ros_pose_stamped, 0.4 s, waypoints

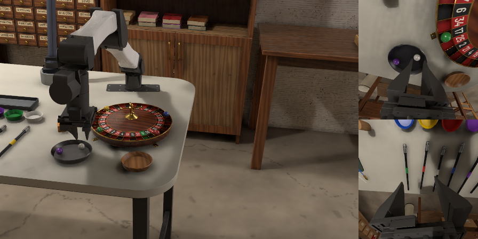R 399 -299 127, -2 -3 -100, -6 100 -3, 75. L 499 168 45, 8 -2 -100, 4 100 -2, 26. Camera 1506 332 621, -88 9 -46, 8 100 4
right_pose: {position: {x: 0.3989, y: -0.2990, z: 0.1273}, orientation: {x: 0.032, y: -0.999, z: 0.015, w: 0.010}}
right_gripper: {position: 0.0750}
left_pose: {position: {x: 0.4990, y: 0.1682, z: 0.0452}, orientation: {x: 0.020, y: 0.999, z: -0.011, w: 0.038}}
left_gripper: {position: 0.0257}

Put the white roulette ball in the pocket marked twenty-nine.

left_pose: {position: {x: 0.5010, y: 0.1644, z: 0.0386}, orientation: {x: 0.019, y: 0.999, z: -0.011, w: 0.039}}
